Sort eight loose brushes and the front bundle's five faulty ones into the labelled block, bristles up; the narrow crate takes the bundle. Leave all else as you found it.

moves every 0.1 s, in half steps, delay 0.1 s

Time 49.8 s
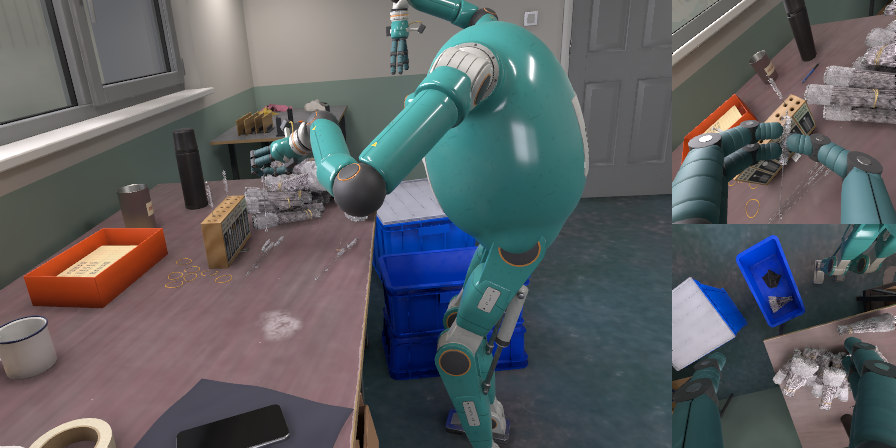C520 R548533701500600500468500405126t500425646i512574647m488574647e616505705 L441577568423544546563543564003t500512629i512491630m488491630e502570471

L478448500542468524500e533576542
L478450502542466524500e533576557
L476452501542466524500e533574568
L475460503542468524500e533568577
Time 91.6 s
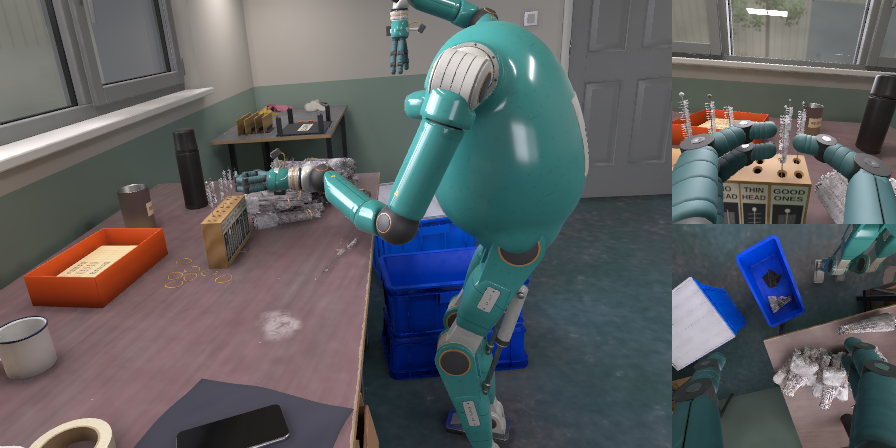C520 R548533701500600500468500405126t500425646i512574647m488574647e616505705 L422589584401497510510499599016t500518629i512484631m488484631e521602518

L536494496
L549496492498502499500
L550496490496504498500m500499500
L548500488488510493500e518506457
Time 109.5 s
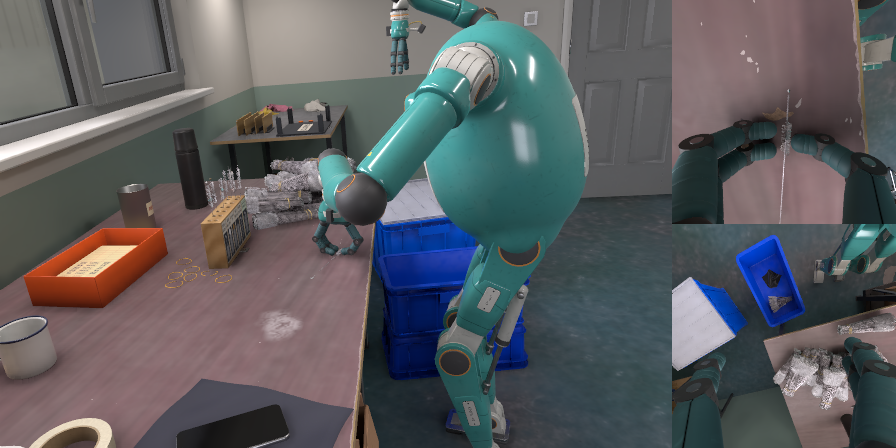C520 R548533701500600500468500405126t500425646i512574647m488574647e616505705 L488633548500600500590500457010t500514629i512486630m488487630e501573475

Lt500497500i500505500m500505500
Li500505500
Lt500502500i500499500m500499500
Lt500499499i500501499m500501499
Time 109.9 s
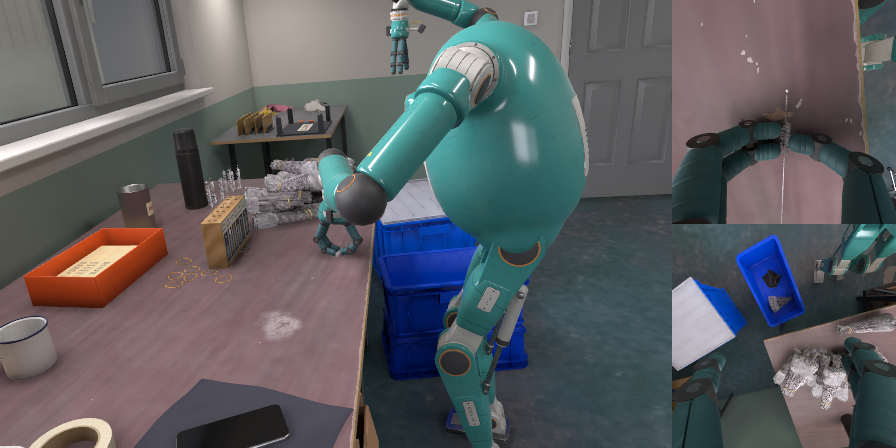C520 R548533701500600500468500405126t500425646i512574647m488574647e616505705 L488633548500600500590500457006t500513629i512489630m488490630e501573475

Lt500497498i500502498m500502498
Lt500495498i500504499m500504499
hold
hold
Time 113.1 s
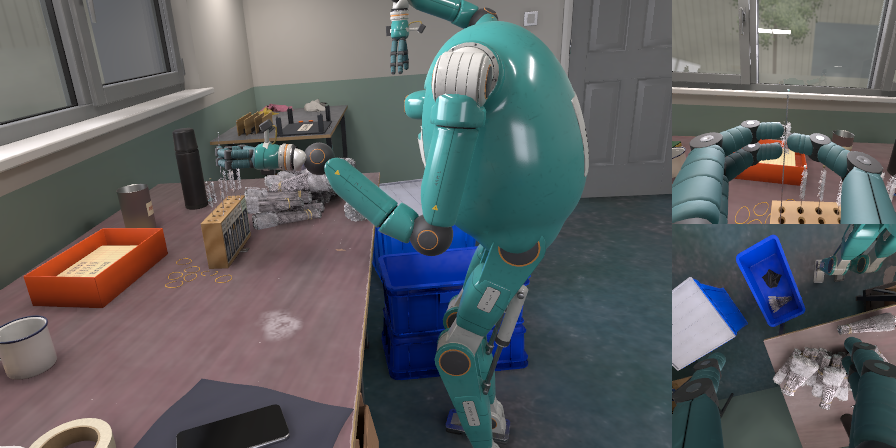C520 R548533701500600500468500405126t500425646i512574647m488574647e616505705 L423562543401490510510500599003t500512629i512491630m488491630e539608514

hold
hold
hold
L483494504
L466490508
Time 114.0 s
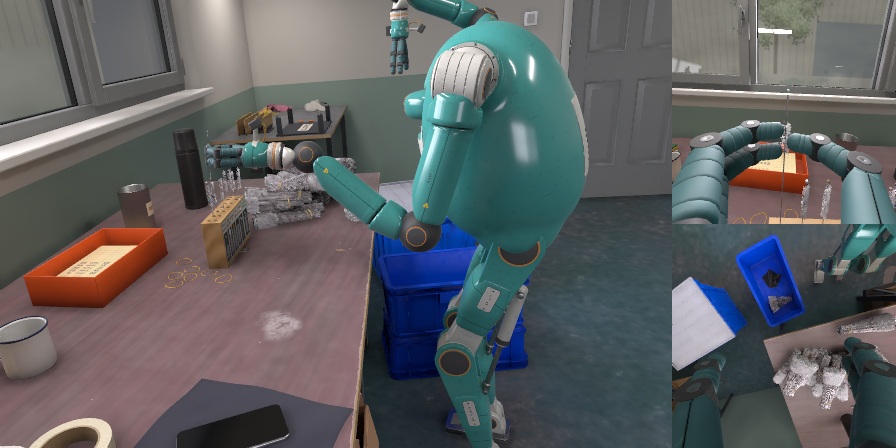C520 R548533701500600500468500405126t500425646i512574647m488574647e616505705 L416561545401490510510501599003t500512629i512491630m488491630e532606515

L497514501
L497514501
L500510500
hold
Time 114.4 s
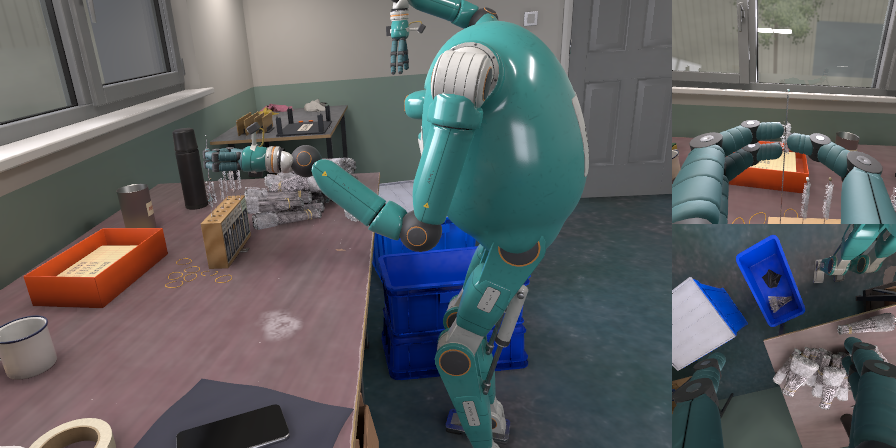C520 R548533701500600500468500405126t500425646i512574647m488574647e616505705 L416564545401490510510501599003t500512629i512491630m488491630e534607516

hold
hold
L497516501
L496532500499502497500
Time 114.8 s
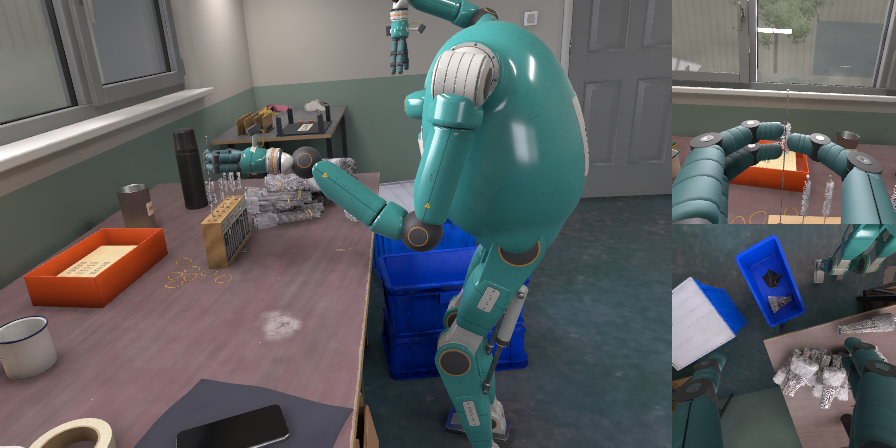C520 R548533701500600500468500405126t500425646i512574647m488574647e616505705 L416565545401490510510501599003t500512629i512491630m488491630e534607516

L494542500500500496500
L491552501500500494500e513504501
L491552501500500496500t500493496i500506497m500504499e513504501
L493548501499500497500m500503499e511504505
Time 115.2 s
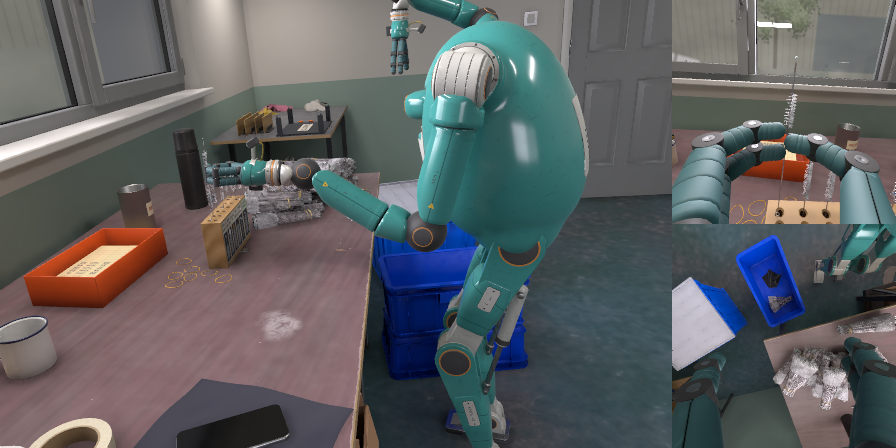C520 R548533701500600500468500405126t500425646i512574647m488574647e616505705 L414574545401493511511501599000t500507627i512495629m488496628e537608517

L495548502500500496500t500497499i500503499e511502509
L496550500500500496500m500503499
L496546500500500496500
L496542498i500503499
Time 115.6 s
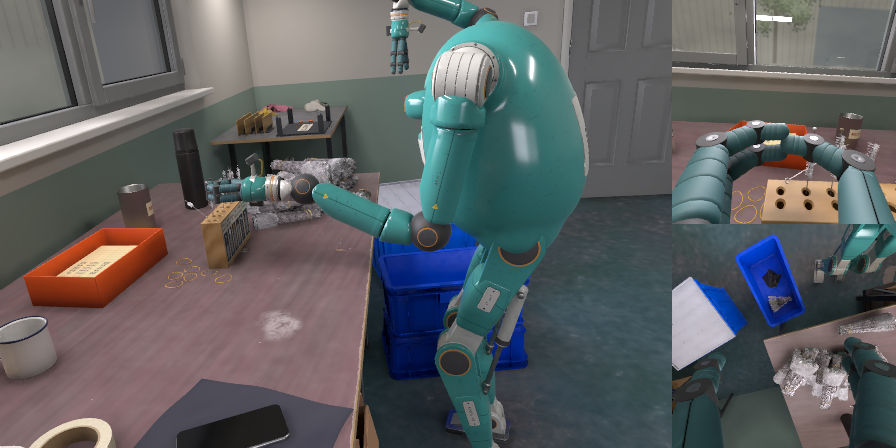C520 R548533701500600500468500405126t500425646i512574647m488574647e616505705 L413585545401496511511501599000t500505626i512496629m488497628e539608519

L498522499t500497499
Lt500500501i500501501m500500501
Lt500501502i500499501m500499501
L500500500m500500501
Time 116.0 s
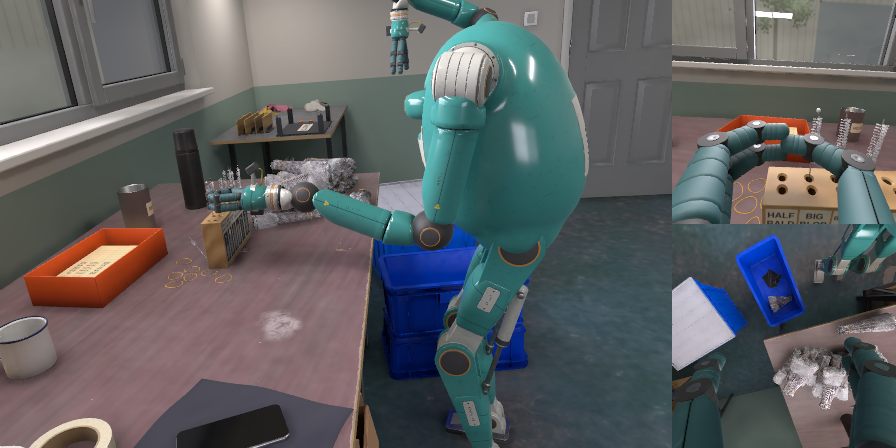C520 R548533701500600500468500405126t500425646i512574647m488574647e616505705 L413588545401496511511501599000t500506628i512496630m488496630e540608520

L502498501
L514490497t500502500i500498500m500498500
L528480496t500507502i500492501m500492501
L535470495499500497500t500511502i500488500m500490500
L533464494496502494500t500510501i500489501m500489501
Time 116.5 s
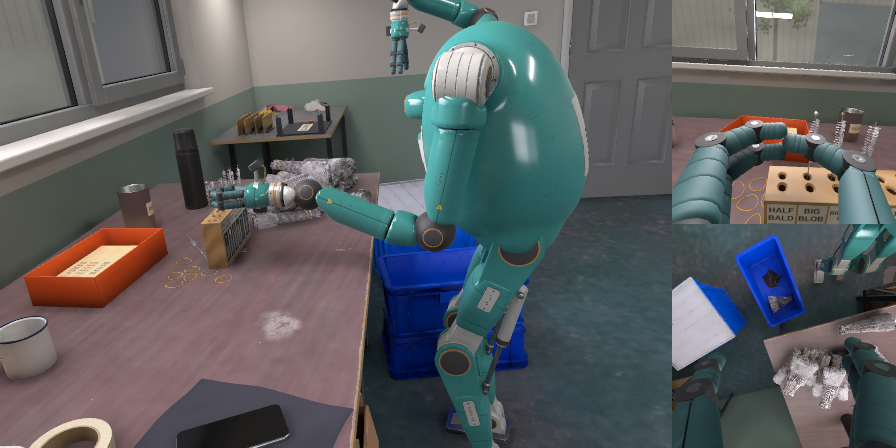C520 R548533701500600500468500405126t500425646i512574647m488574647e616505705 L417585544401497511511501599001t500510629i512492630m488492630e543609517

L523462497491508485500t500506500i500493500
L512466496482514475500
L503460499476520464500m500498500
L500456500472524458500e382440404
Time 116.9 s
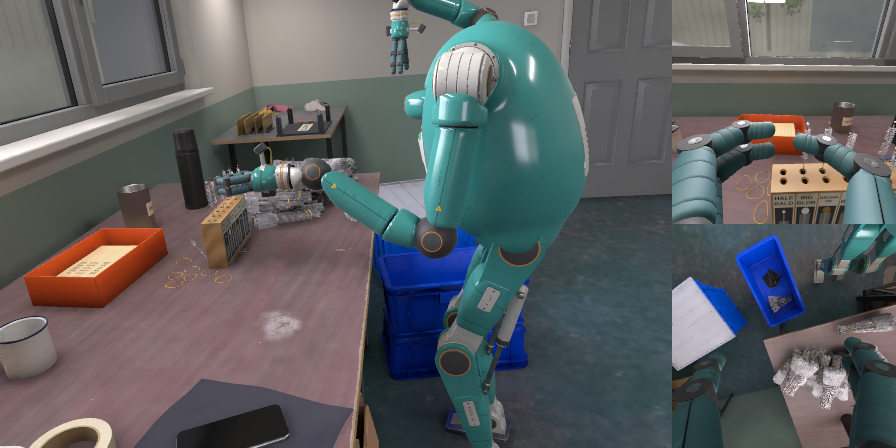C520 R548533701500600500468500405126t500425646i512574647m488574647e616505705 L421577544402512517518508598017t500518630i512483630m488484631e533605500

L498454504471524455500e373426426
L496460509470524453500
L493466517470524453500
L489474521469524455500
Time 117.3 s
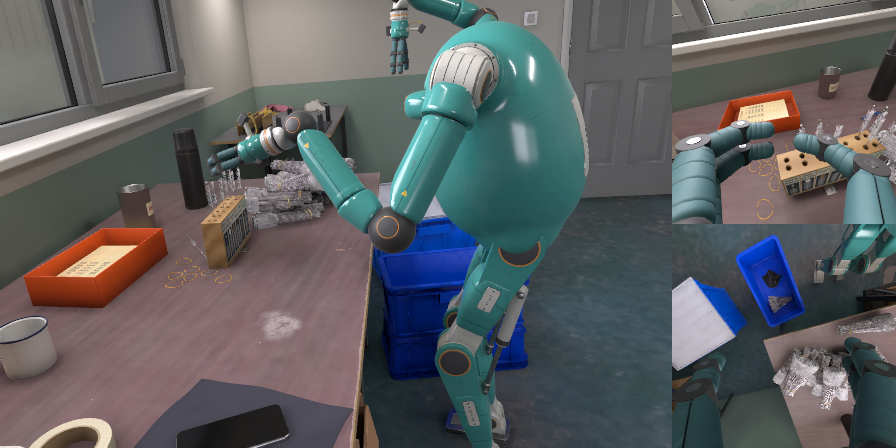C520 R548533701500600500468500405126t500425646i512574647m488574647e616505705 L421569545416547527540519590018t500518630i512483630m488483631e506588490

L489482526471524455500
L489486528472524454500
L487492531470524453500
L485496537469524455500e428396539
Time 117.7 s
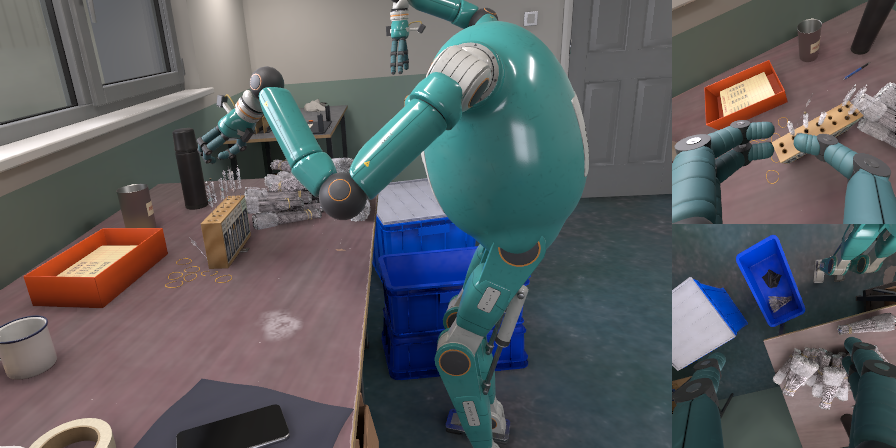C520 R548533701500600500468500405126t500425646i512574647m488574647e616505705 L419566551443578526562520576018t500518630i512483630m488483631e487569497

L484498543469526455500e434382533
L483500541471524455500e443378544
L484504539474520459500e456390560
L485502537476518464500e469402574
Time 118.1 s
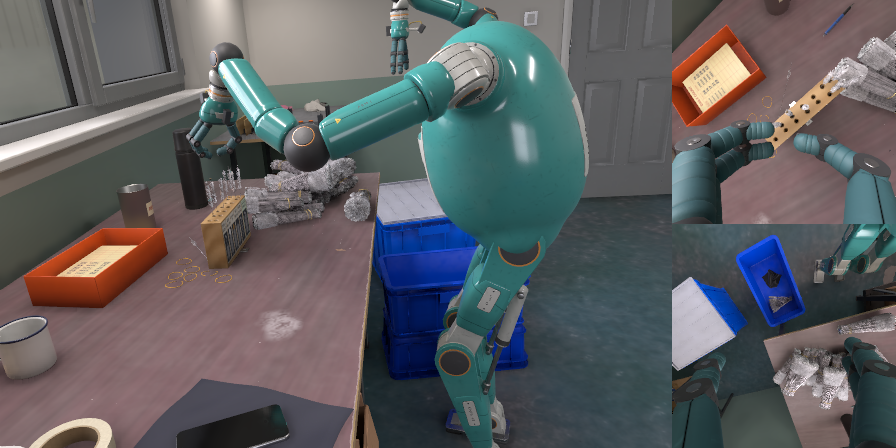C520 R548533701500600500468500405126t500425646i512574647m488574647e616505705 L416567559477596513580511560018t500518630i512483630m488483631e474544507

L487502531480516470500e481420572
L491502522485512479500e490442565
L493502512491508485500
L495498507496504494500
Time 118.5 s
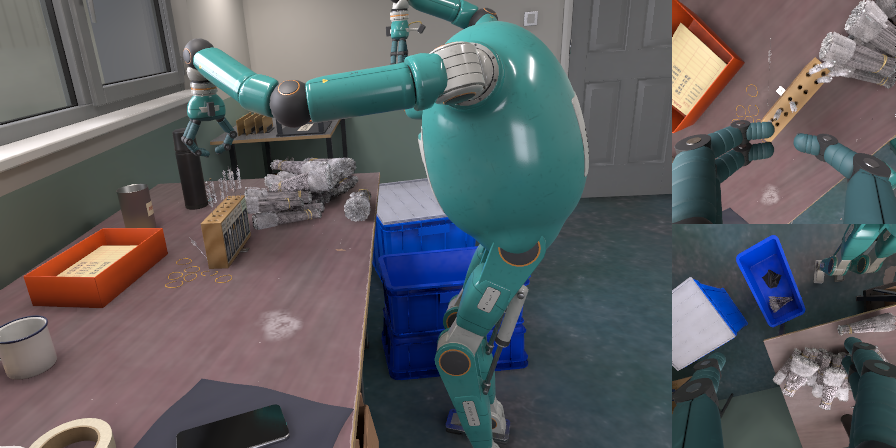C520 R548533701500600500468500405126t500425646i512574647m488574647e616505705 L414567564498600501587501550018t500518630i512483630m488483631e471531521

hold
L500502500500500500500
hold
hold
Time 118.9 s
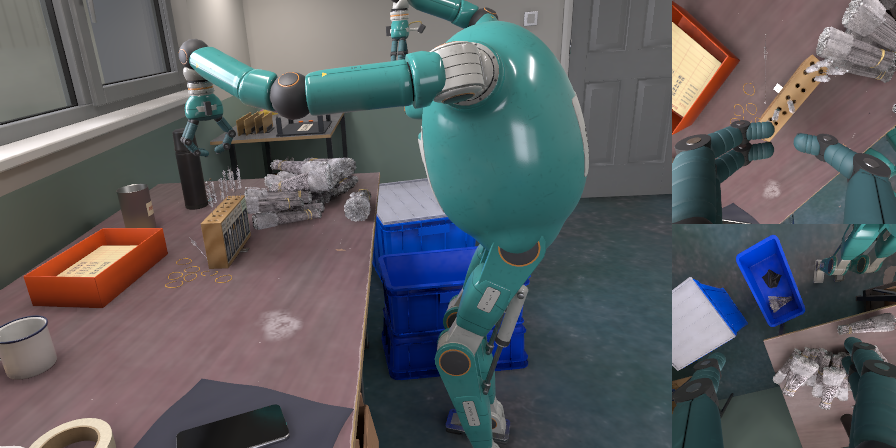C520 R548533701500600500468500405126t500425646i512574647m488574647e616505705 L414567565500600500587500549018t500518630i512483630m488483631e471530522

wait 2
L499500502
hold
L499500502
hold
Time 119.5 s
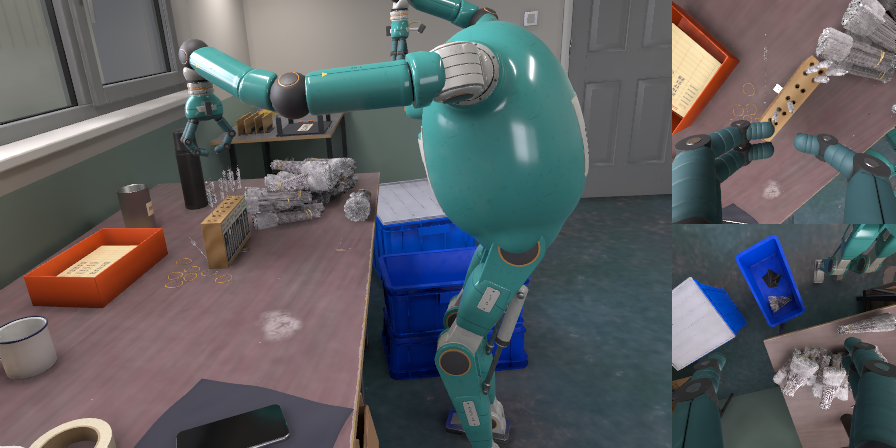C520 R548533701500600500468500405126t500425646i512574647m488574647e616505705 L414567565500600500587500549018t500518630i512483630m488483631e471530523

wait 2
L499500497
L500500494 B500500498
L503500488500498500500 B501500496
L504500484 B502500494
L503500482500496500500 B502500492
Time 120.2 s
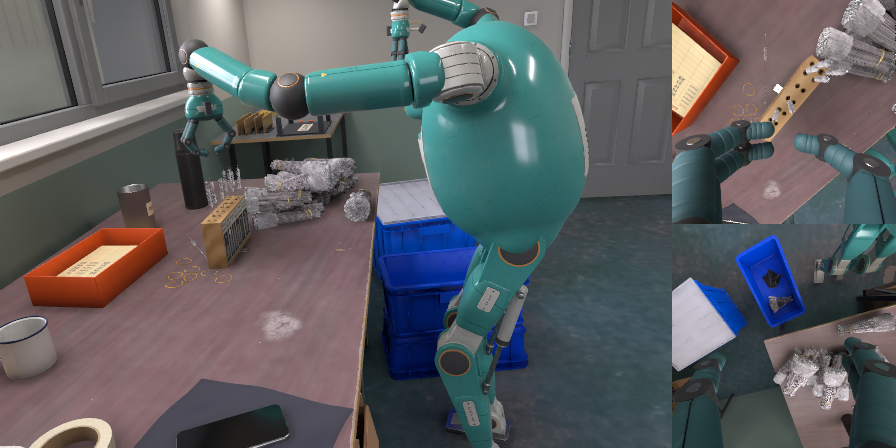C520 R549533702500600500467500406126t500425646i512574647m488574647e617505704 L414567565500600500587500549018t500518630i512483630m488483631e470531522

L503502477 B502500491
L504500474500496500500 B502500490
L506500470500494500500 B502500488
L507500466500494500500 B503500486
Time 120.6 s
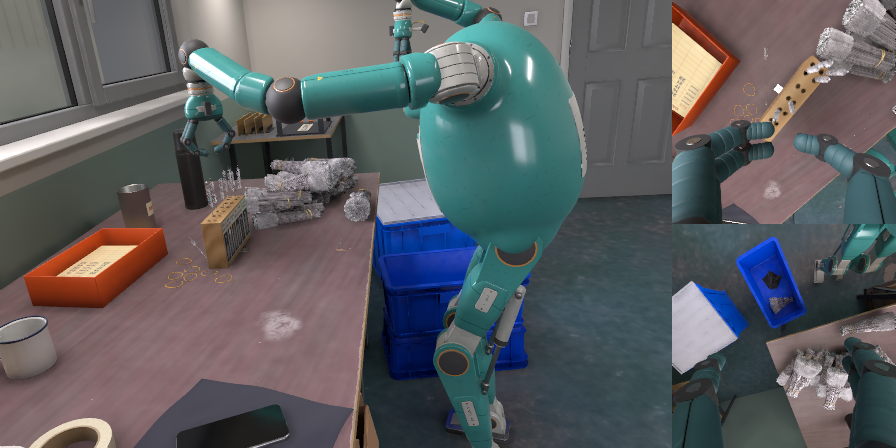C520 R552533703500600500464500407126t500425646i512574647m488574647e621505703 L414567565500600500587500549018t500518630i512483630m488483631e468533520

L507500462500494500500 B503500485
L506502459499494497500 B503500484
L509500456499492497500 B504500482
L510498454500492500500 B504500481
